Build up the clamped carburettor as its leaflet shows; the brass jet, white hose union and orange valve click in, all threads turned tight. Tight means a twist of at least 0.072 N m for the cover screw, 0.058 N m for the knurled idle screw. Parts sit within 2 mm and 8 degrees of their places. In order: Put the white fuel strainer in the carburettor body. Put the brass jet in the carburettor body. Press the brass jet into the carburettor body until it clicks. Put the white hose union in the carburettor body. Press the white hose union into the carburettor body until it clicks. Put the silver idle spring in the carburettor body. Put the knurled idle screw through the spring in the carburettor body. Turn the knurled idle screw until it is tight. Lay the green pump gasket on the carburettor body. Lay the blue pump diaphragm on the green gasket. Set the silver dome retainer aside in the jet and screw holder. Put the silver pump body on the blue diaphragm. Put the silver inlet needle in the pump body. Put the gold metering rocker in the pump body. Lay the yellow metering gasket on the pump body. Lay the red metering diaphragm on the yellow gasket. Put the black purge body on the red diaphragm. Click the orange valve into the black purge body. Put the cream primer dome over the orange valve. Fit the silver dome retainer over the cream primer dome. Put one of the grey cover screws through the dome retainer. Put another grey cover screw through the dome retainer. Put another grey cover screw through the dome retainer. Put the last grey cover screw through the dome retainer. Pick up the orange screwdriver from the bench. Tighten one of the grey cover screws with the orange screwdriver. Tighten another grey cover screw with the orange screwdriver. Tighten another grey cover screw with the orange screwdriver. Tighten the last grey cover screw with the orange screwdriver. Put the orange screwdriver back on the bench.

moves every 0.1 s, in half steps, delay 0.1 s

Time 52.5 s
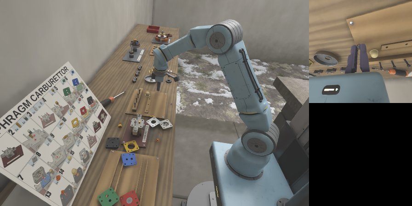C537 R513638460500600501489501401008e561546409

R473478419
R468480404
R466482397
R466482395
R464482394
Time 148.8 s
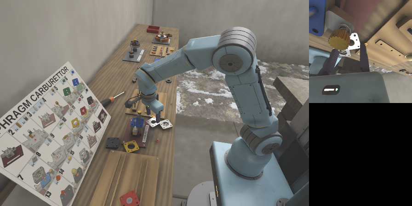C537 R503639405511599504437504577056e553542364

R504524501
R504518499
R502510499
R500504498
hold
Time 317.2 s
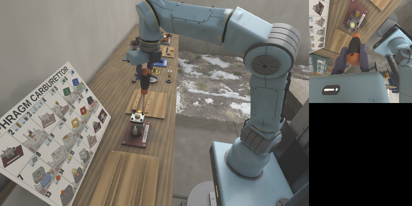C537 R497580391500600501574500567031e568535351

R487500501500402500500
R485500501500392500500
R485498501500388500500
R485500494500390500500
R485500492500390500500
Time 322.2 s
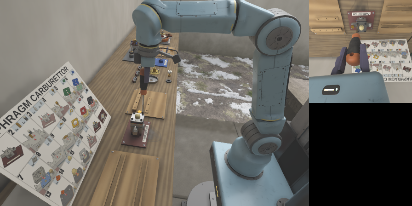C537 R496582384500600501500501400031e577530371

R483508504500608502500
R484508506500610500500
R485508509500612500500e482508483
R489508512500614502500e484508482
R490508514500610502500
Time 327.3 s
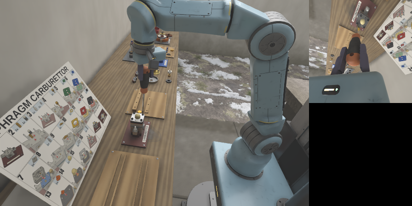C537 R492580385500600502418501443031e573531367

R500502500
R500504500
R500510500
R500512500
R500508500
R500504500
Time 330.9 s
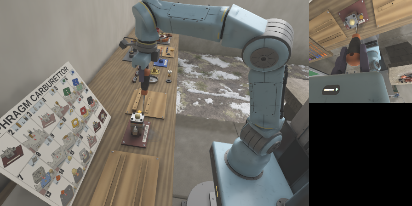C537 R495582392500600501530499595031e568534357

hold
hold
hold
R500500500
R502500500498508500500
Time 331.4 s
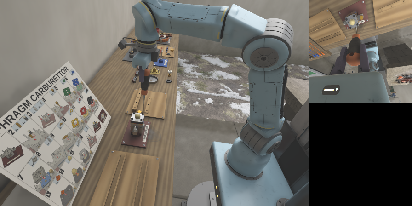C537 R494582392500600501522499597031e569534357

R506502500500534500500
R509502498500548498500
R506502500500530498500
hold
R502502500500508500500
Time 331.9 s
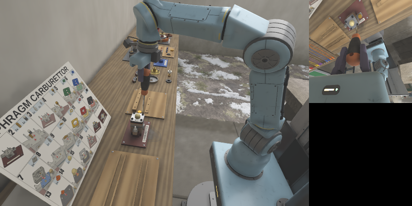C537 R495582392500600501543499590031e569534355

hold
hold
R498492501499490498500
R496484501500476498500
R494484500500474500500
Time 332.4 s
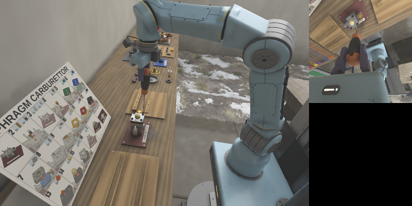C537 R495581392501600501539499592031e569534356

R491490496500472500500
R487496495500442500500
R482498491500408500500
R482496489500394500500
R483496487500390500500
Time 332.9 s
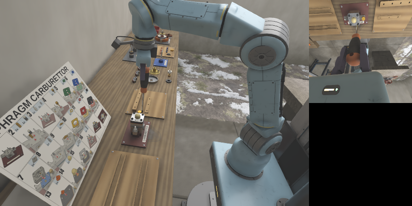C537 R492579391500600501484499599031e568534359

R485496484500388500500
R488498483500390498500
R491498479500390498500
R493498478500390498500
R495496478500390500500
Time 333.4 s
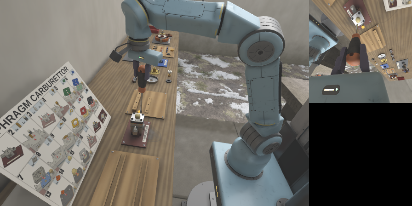C537 R488578386500600502407500536031e567534364

R496498476500388500500
R499500479500390498500
R501500480500388498500
R502498482500390498500
R505498487500394500500
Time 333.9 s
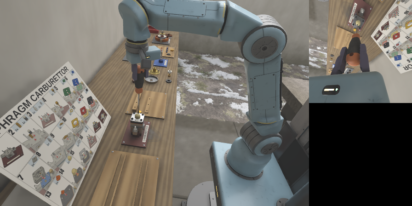C537 R488578380500600502422502437031e568534367

R505500489500394500500
R506498493500394500500
R505498495500394498500
R506500500500398500500
R507502504500400500500
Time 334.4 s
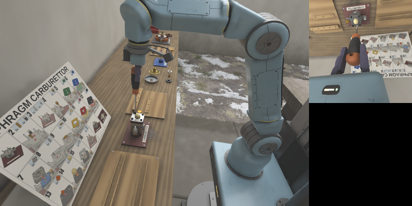C537 R489578378500600502510502401031e570532370

R507500506500398500500
R504500509500400500500
R503502511500398500500
R501502513500398500500
R497500512500400498500
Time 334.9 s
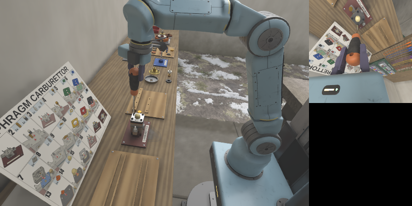C537 R490578380499600501587501451031e572532373

R493502511500398498500
R491502510500400500500
R489500510500398500500
R487500509500400500500
R488502507500420500500
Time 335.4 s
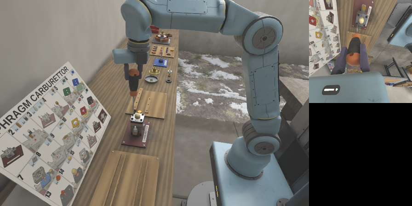C537 R488579383500600501591500542031e570533377

R495500503500460500500
hold
R500500500
hold
R500500500
hold
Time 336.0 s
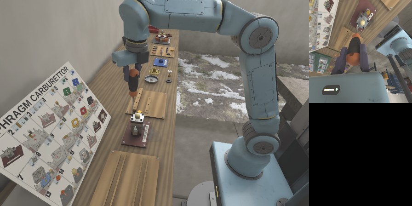C537 R487579384500600501576499565031e569534379

R500500498498500500500
hold
R500504500
R500508500
R500512500
R500512500
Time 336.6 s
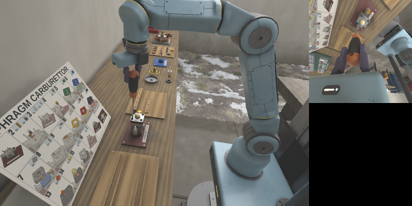C537 R487580384500600501576500565031e569534379

R500508500
hold
hold
R503506495498542500500
R509506490498582500500
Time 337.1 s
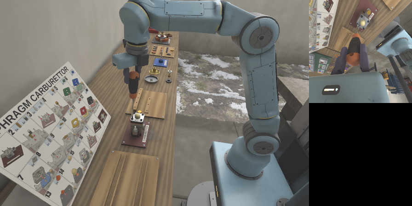C537 R487581384499600501579500562031e569533379

R508506485498598500500
R506504485498600500500
R504504484498600500500e503498478
R500504484498600500500
R498504483498600500500
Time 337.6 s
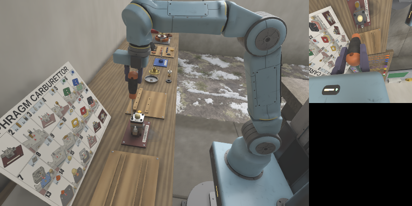C537 R489581381499600501599501485031e571532375

R496504484498600500500
R493504486498602500500
R489504487498600500500
R488504489498602500500
R486504490500606500500
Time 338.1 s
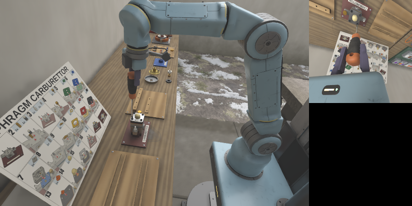C537 R488581377499600501538501408031e570533370

R485504494500606500500
R482504498498604500500
R483504502498608501500
R483504504500610502500
R484504506500610500500
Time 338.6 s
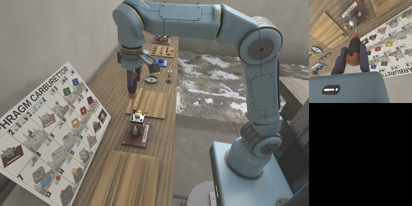C537 R484581376499600501443501418031e566535367

R485504511500612500500
R488504514500614502500
R490504514500616502500e485510478
R492504517500616500500
R496504516500616500500
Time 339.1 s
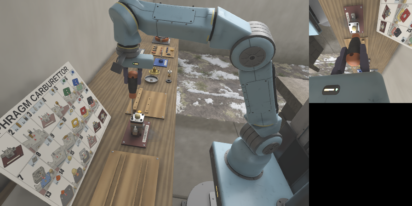C537 R481581379500600501400500508031e561537362

R502504517500616502500
R504504516500616502500
R507504514500614500500
R509504513498614500500
R514504510500616500500
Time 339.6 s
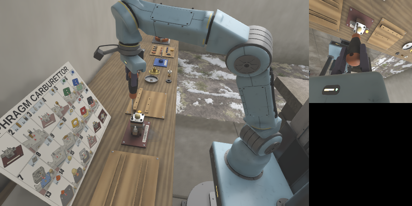C537 R482581383500600501459499591031e559539358

R516504504500614500500
R516504502500614500500
R515504498498616500500e495514455
R514504495498612500500
R508496494500568500500
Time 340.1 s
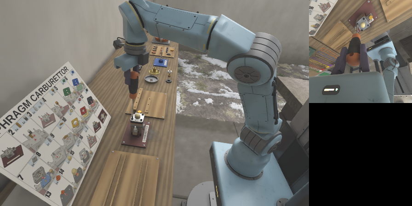C537 R486581384500600500560500580031e559541349

R501488496500514500500
R493488502500452502500
R486494505500406500500
R483498502500384500500
R482498498500384500500
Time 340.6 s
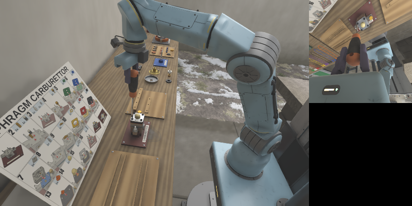C537 R485580384500600501535499594031e559541350

R485498494500386500500
R485500492500388500500
R488500489500388500500
R491500487502388500500
R496500484502388500500
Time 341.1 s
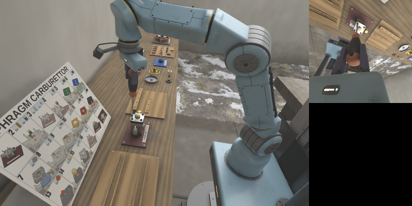C537 R481580382500600501435499576031e559539359

R498500485500388500500
R499498485500388500500
R502500484500388500500
R508500483500388498500
R512500486502388499500
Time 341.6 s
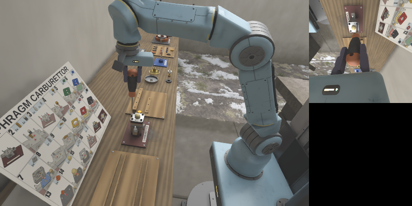C537 R481580378499600501402500481031e561537363

R513500489502390500500
R514500493500394500500
R516498496500392500500
R515500498500390500500
R516498500500392500500
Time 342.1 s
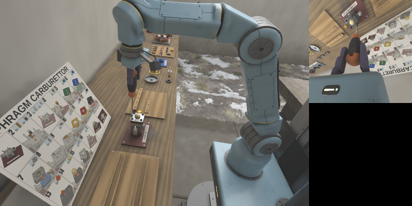C537 R485580376499600501465501406031e566535367

R515500506502396500500
R513500507502398500500
R512498509500400500500
R510500511500402500500
R507500512502402500500
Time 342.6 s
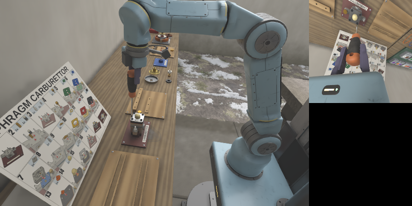C537 R488580378499600500557501418031e570533371

R505498514502400500500
R502498515500402500500
R501500515500402500500
R497500514500402500500
R493500513500400500500
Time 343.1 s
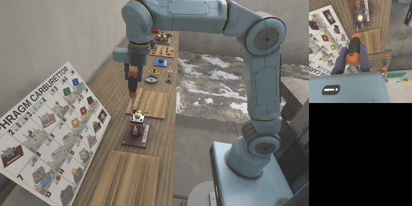C537 R489580381499600501600501497031e571532375

R491500512500404500500
R492502508500416500500
R495510505500450500500
R500514502500482500500
R502510500
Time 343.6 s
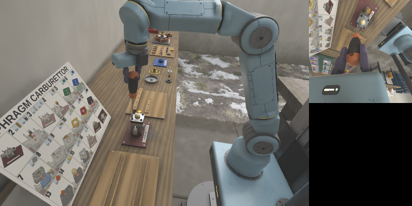C537 R487581384500600501580500560031e569534379

hold
hold
R503504495500542498500
R507504489498584500500
R507504487498602500500
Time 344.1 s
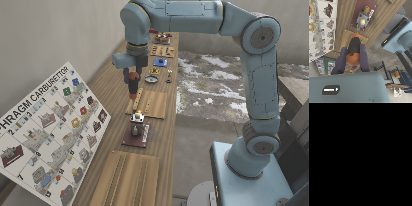C537 R488581383499600501590500543031e570533378

R506504485498602500500
R502504484500602500500
R500504484500602500500e499498477
R498504485498600500500
R495504486498602500500
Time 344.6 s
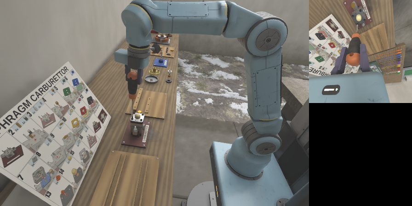C537 R489581379499600501589501454031e571532374

R491504485498602500500
R489504487498604500500
R488504489500604500500
R485504492500604502500
R484504496498606500500
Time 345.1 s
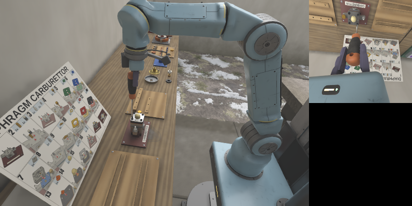C537 R487581376499600501514501401031e569533370

R482504498498608500500
R484504500500608500500
R485504502500608502500
R485504509498610501500
R485504511498614500500
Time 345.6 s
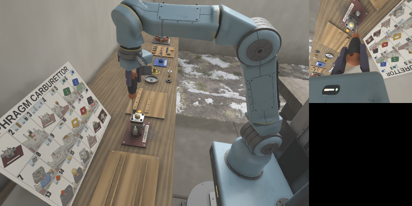C537 R483581376499600501425500434031e565535366

R486504513500614500500
R492504515500616502500
R496504517500616502500e489508479
R498504516500616500500e489508477
R501504515500614500500e493506480
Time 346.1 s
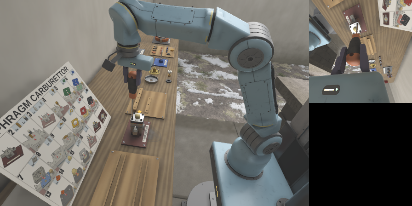C537 R481581380500600501406500534031e561538362

R506504516500616502500e497504479
R509504515500618500500
R512504511500618500500
R513504507500616500500
R514504503500614500500
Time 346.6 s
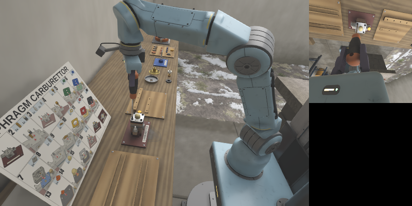C537 R483581384500600501484499599031e559539356

R514504501500618500500
R515504498500618500500
R514504493500610500500
R508496494500568500500e496512468
R500488498500512502500e495506488
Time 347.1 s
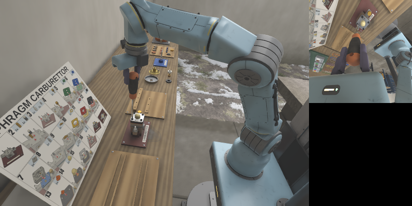C537 R487581384500600501576499565031e559541347

R493488502500452502500
R488494505500406500500
R485498502500386500500
R484498500500388500500
R485498494500386500500
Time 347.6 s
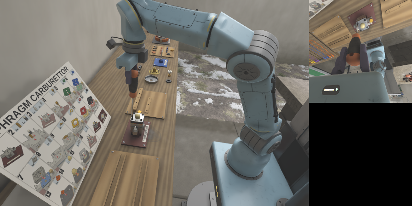C537 R485580384500600501520499598031e559540352

R485500492500388500500
R486498488502386500500
R489500487502386500500
R493500486500386500500
R496500484500388500500
